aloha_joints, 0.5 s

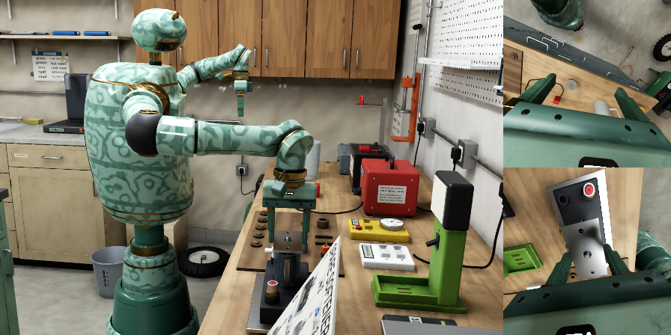R joints 72 83 -72 90 120 -105 -42, 398 -544 151, 0 0 -100, -99 14 0, 60. L joints 135 79 -107 130 157 -129 98, 309 340 310, 0 0 -100, 0 100 0, 110. Torso joints 413. Base. Camera 276 -1489 542, 4 97 -24, 100 -4 1
[2.354, 1.380, -1.871, 2.264, 2.744, -2.253, 1.716, 1.00, 1.256, 1.449, -1.250, 1.570, 2.101, -1.826, -0.739, 0.54, 0.413, 0.000, 0.000, 0.000]

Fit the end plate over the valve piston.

[2.354, 1.381, -1.871, 2.264, 2.744, -2.253, 1.716, 1.00, 1.234, 1.447, -1.257, 1.569, 2.078, -1.784, -0.757, 0.45, 0.414, 0.000, 0.000, 0.000]
